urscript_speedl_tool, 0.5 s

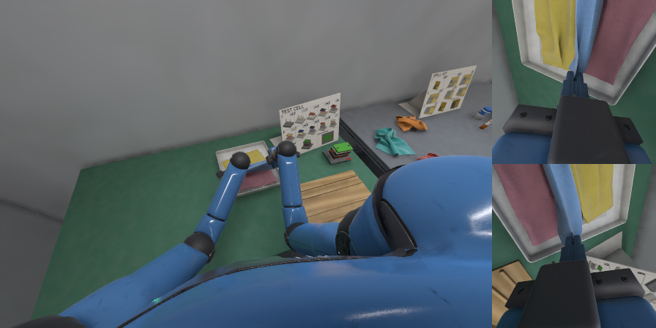R 130 697 512, -13 90 41, -27 -43 86, 2. L -49 700 457, -13 90 41, 27 43 -86, 4. Base. Head -17 54. Camera 1613, 0 81 58, 100 0 0

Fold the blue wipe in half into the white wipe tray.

speedl(in_tool([-0.001, -0.015, -0.003, 0.00, 0.00, 0.00]), a=5) # right
rq_move(255) # right
speedl(in_tool([0.000, 0.016, -0.004, 0.00, 0.00, 0.00]), a=5) # left
rq_move(240) # left
set_base([0.000, 0.000, 0.000])
set_head([0.00, 0.00])
